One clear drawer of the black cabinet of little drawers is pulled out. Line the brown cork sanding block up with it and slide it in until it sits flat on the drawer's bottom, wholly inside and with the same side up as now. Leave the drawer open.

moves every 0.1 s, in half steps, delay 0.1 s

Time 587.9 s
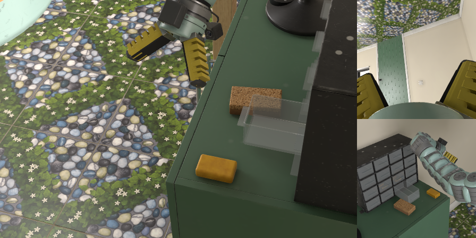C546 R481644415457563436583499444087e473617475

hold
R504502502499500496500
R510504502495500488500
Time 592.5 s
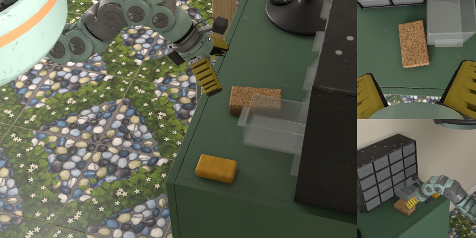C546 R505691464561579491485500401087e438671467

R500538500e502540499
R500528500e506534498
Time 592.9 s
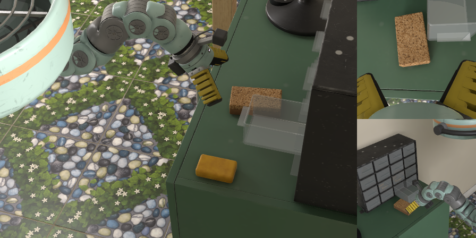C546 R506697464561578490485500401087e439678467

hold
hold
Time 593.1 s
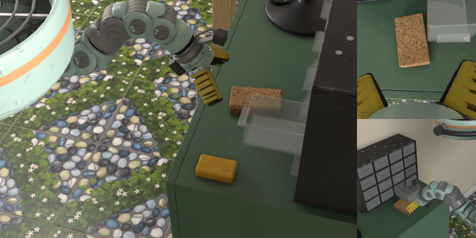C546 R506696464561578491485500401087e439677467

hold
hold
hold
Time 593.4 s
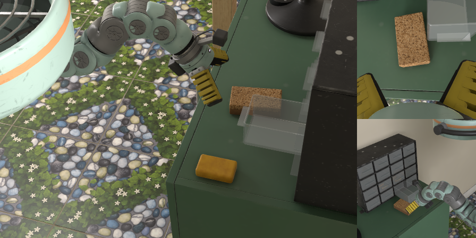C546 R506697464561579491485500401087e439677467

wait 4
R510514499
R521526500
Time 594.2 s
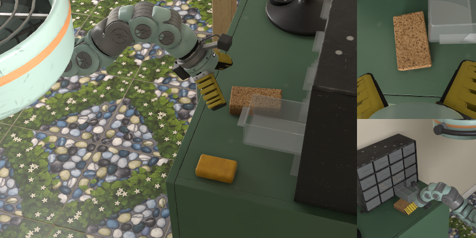C546 R509701464561579491485500401087e441679468

R523532502
R518524503
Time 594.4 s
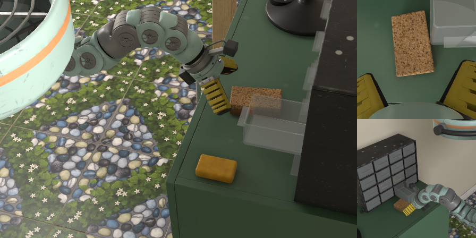C546 R512705464561579491485500401087e442679468

R510514502
R503504500
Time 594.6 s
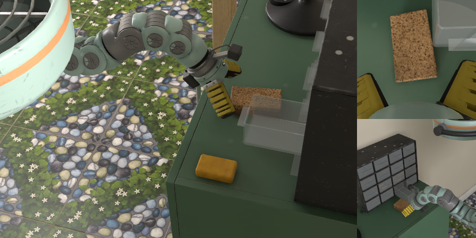C546 R513707464561579491485500401087e442680469

R500500500
hold
R501500502500500500460
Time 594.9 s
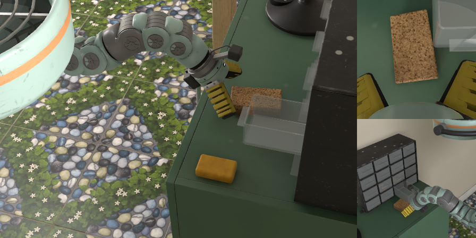C546 R513707464561579491485500401087e442680469

R500500500500500500460
R500500500500500500460
R500500500500500500460
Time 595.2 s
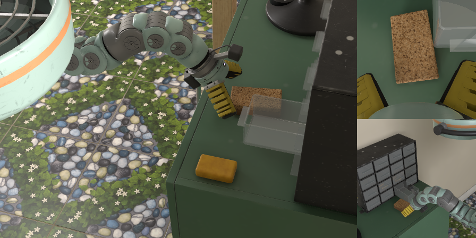C546 R513707464561579491485500401083e442680469

R500500500500500500464
hold
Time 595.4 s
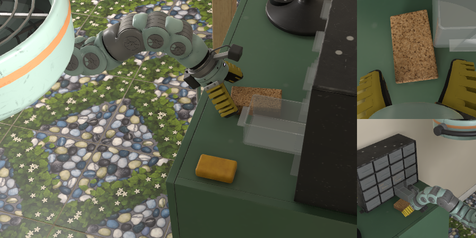C546 R513707464561579491485500401069e442680469

hold
hold
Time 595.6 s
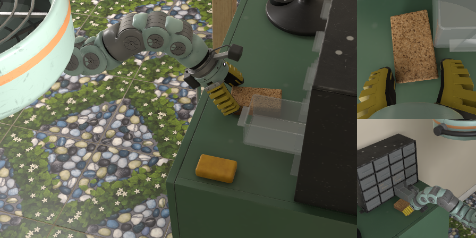C546 R513707464561579491485500401058e442680469

hold
hold
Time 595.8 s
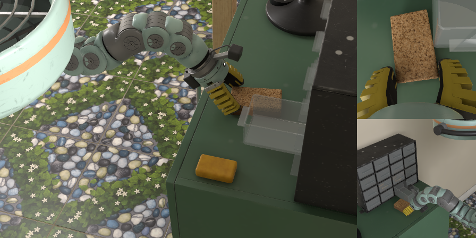C546 R513706464561579490485500401057e442680469

R500498503
R493484511
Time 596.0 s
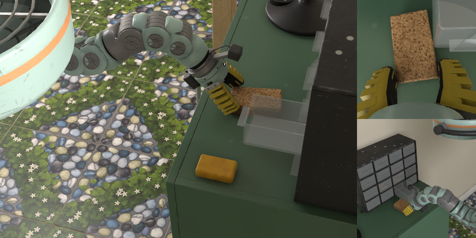C546 R513706464561579490485500401057e442680469

R487466519
R480442520
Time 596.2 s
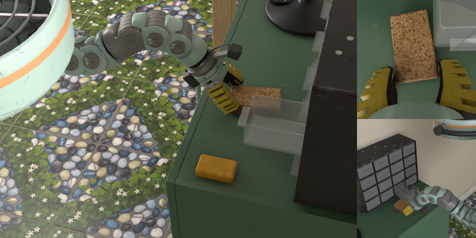C546 R512704466561578490485500401057e442679469

R475426514
R474412506501500502500
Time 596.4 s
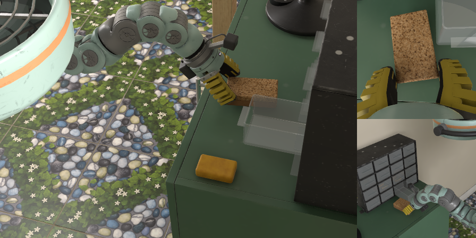C546 R509695468562578490485500401057e442676470

R477410501501502504500e522446476
R490424485502504509500e527428445
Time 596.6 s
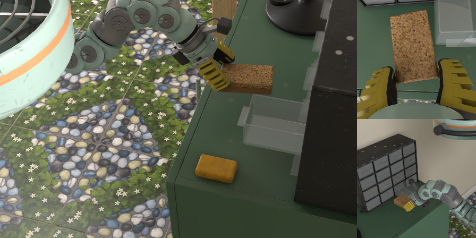C546 R506688468561579491484500401057e444672468

R501440467503506516500e529414426
R506454455504508520500e528412431
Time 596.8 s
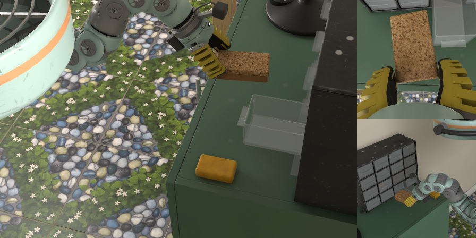C546 R506680466557582490483500402057e447663460

R514468449505510522500e531426456
R524484442505510522500
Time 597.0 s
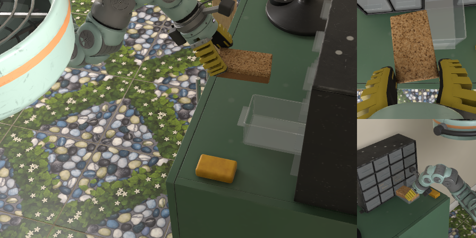C546 R507677462551585490480500402057e450655455

R530492443505510522500
R528498447504508520500
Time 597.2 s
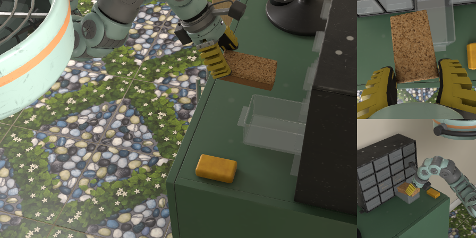C546 R510676455543590490477501403057e455650454

R524500451503508519500
R520500459500506513500
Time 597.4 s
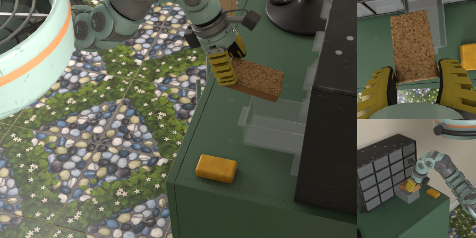C546 R513676449535593492473501404057e460646456

R515502471501504510500
R507504486498502507500
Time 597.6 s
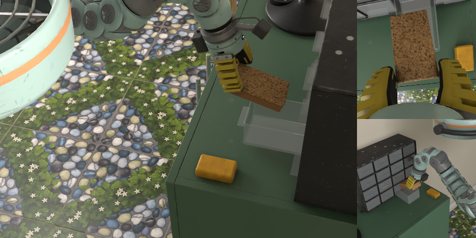C546 R515675446532594492472501404057e463644457

Re505494512
hold
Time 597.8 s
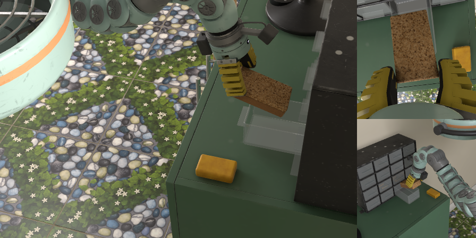C546 R515676445530595491471501404057e464643459

hold
R513512494501500502500
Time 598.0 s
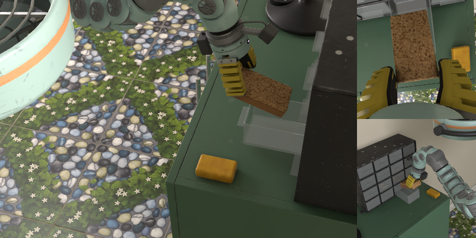C546 R515676445530595491471500404057e464643459

R528528489502502506500e537490529
R536536490502502509500e550484534
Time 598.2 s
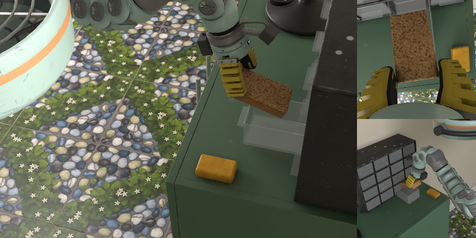C546 R517678444528596492471501404057e468642461

R535538491501500507500e549480527
R531538490500500506500
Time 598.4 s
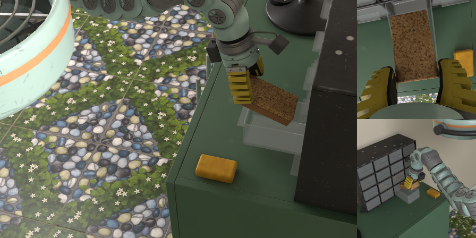C546 R521682443525597493470501405057e473640464

R526536491500500506500
R518532493500498506500
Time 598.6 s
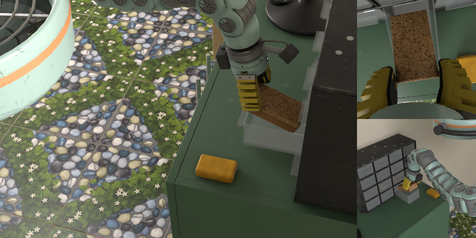C546 R524686442523597494470501405057e477637465

R509530495
R500528497500500503500
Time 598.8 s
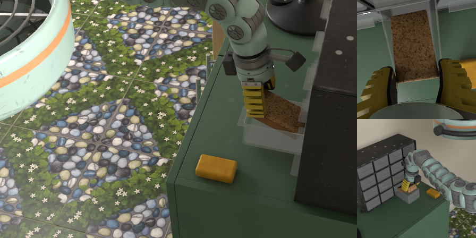C546 R526689442521598494471500404057e479636464

R497522500
R497512500
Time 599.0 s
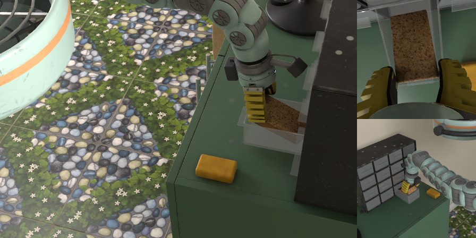C546 R526692442520598494470500405057e479637464

hold
hold
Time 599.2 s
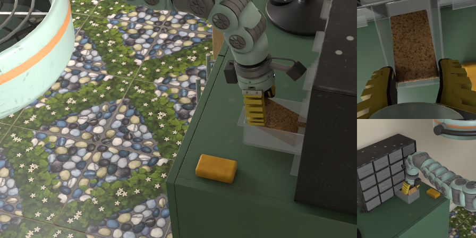C546 R526693442520598494470500404057e479637464

R500500500500500500531
hold
hold
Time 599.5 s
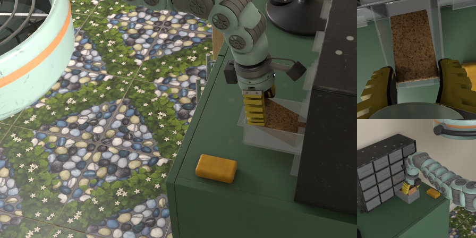C546 R526693442520598494470500404059e479637464

hold
hold
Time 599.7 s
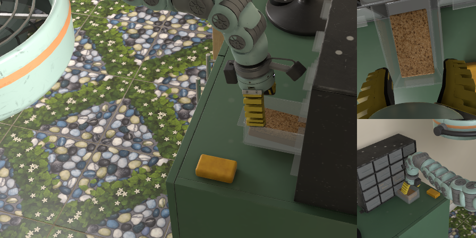C546 R526693442520598494470500404074e479637464

hold
hold
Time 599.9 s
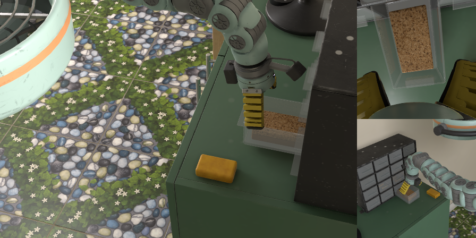C546 R526693442520598494470500404087e479637464

hold
R500498500
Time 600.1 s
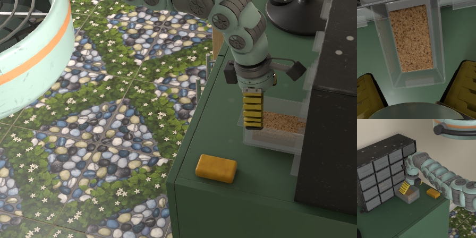C546 R526693442520598494470500404087e479637464

R496482501499500498500
R488464505499500496500
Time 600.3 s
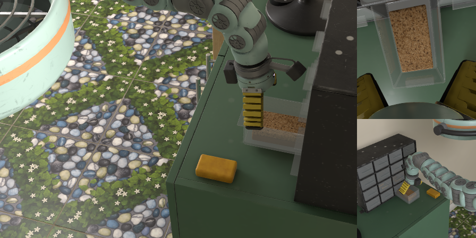C546 R525690442521598493470500405087e478638465

R478454508498502491500
R468452509497502490500
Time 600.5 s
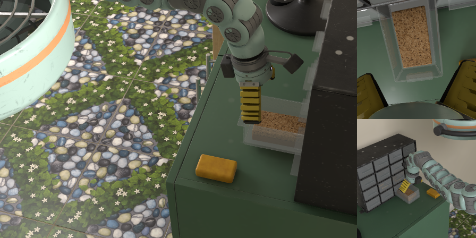C546 R522685443524597492470500405087e475639466

R462454508497500490500
R467462510498500491500e447508487
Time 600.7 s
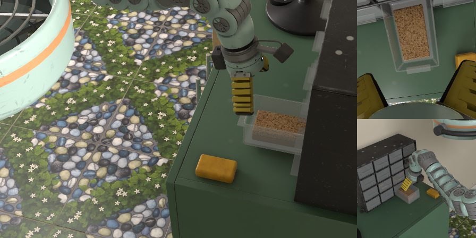C546 R518680444528596491470500405087e469640466

R471468509498500491500e450510472
R474474509496500493500e451516458
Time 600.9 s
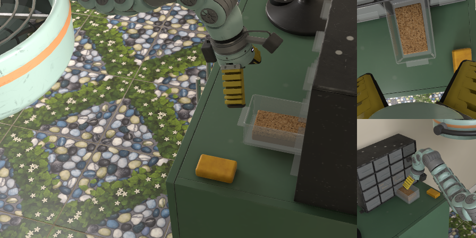C546 R516678444531595490470500405087e464641463

R469478510498500494500e454512452
R469482510500498494500e457508455
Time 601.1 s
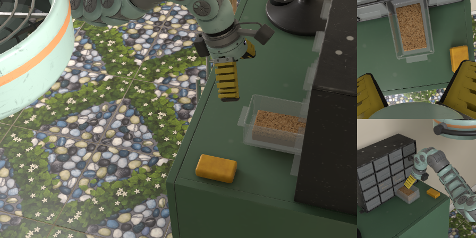C546 R513676446533594488470499405087e459643458

R471482512500498494500e462504461
R477488509502500496500e473504471
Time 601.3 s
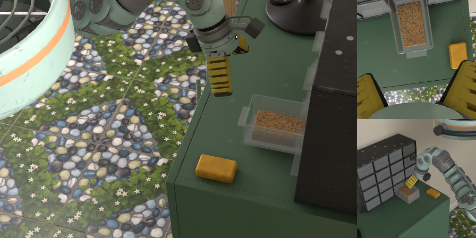C546 R509673447535593488470499404087e455643454

R488494505
R498498501502500499500
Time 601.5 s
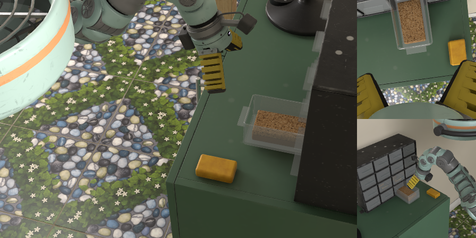C546 R508673447536593488470499405087e453643453

hold
hold
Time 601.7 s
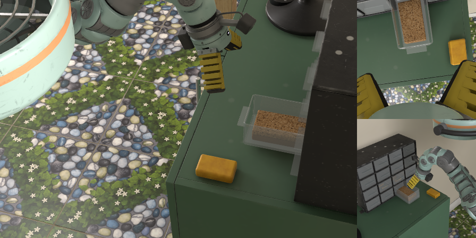C546 R508673447536593488470500405087e453643453

hold
hold
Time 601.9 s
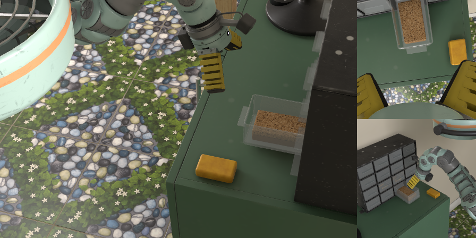C546 R508673447536593489470500405087e453643453

hold
hold
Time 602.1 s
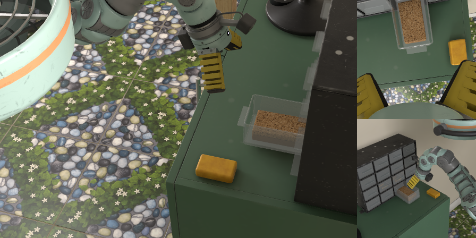C546 R508673447536593489470500405087e453643453

hold
hold
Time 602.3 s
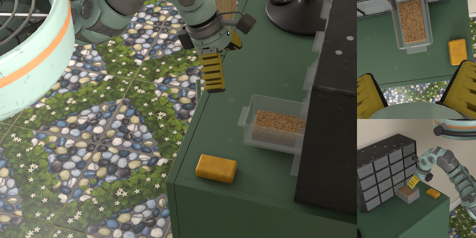C546 R508673447536593489470500405087e453643453

done
